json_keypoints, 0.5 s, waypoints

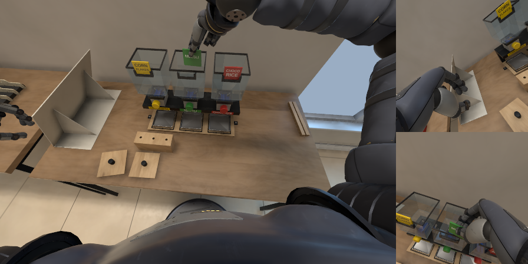R 537 -61 1168, 18 39 -90, 95 -30 7, 0, tips 15 42 124, 21 55 125, 5 53 125, -10 43 56, -22 42 51. L 400 411 1082, 25 -4 -97, -95 17 -26, 18, tips 15 -30 124, 23 -63 125, 6 -64 125, -10 -40 66, -21 -39 60. Base. Camera 118 -10 1405, 52 -8 -85, -16 -99 0
{"right": {"points": [514.7, -107.7, 1276.3, 527.3, -58.5, 1167.1, 546.3, -64.4, 1168.4], "thumb": [15.0, 41.7, 124.2], "index": [21.1, 55.0, 125.2], "middle": [5.0, 53.2, 124.7], "ring": [-10.3, 42.9, 55.7], "little": [-22.1, 41.7, 50.8]}, "left": {"points": [369.4, 416.2, 1197.8, 381.7, 414.3, 1076.9, 418.0, 407.9, 1086.8], "thumb": [15.1, -30.2, 124.2], "index": [23.2, -63.1, 124.8], "middle": [5.7, -63.8, 124.8], "ring": [-9.6, -40.2, 65.9], "little": [-21.5, -38.8, 59.8]}, "base": [0.0, 0.0, 0.000]}

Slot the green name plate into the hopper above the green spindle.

{"right": {"points": [519.8, -90.4, 1256.1, 529.8, -40.5, 1147.0, 549.2, -45.5, 1148.3], "thumb": [20.4, 79.7, 102.3], "index": [19.0, 35.8, 116.1], "middle": [4.2, 35.1, 113.4], "ring": [-10.7, 42.4, 56.3], "little": [-21.6, 41.7, 50.7]}, "left": {"points": [369.2, 415.8, 1198.1, 381.4, 413.9, 1077.2, 417.8, 407.5, 1087.0], "thumb": [15.0, -30.3, 124.2], "index": [23.1, -63.1, 124.8], "middle": [5.9, -64.6, 124.7], "ring": [-9.7, -40.2, 65.5], "little": [-21.0, -39.0, 59.1]}}
